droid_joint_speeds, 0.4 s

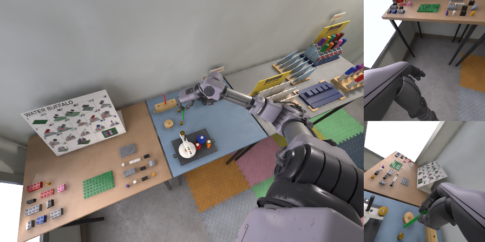R joints -5 56 107 76 -55 -31, 469 -426 235, 11 6 -99, 77 62 12, 1, tips 15 37 124, 21 56 125, 5 52 125, -11 41 61, -27 38 55. L joints -62 26 133 20 -56 35, 77 287 92, -41 -35 -84, -86 -17 49, 96, tips 15 12 123, 26 -105 124, 5 -106 125, -16 -106 122, -40 -102 103. Torso joints 580. Base. Head -53 60. Camera 200 -53 895, 30 -40 -87, -80 -60 0

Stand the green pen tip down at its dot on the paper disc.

[-0.39, 0.52, 0.28, 0.75, 0.22, -0.63, 1.00, 0.000, 0.000, 0.000, 0.000, 0.000, 0.000, 0.000, 0.000, 0.000, 0.000, 0.000, 0.000, 0.000, 0.000, 0.000, 0.00, 0.00, 0.00, 0.00, 0.00, 0.00, 0.00, 0.000, 0.000, 0.000, 0.000, 0.000, 0.000, 0.000, 0.000, 0.000, 0.000, 0.000, 0.000, 0.000, 0.000, 0.000, 0.000, 0.000, 0.000, 0.000, 0.00, 0.00]
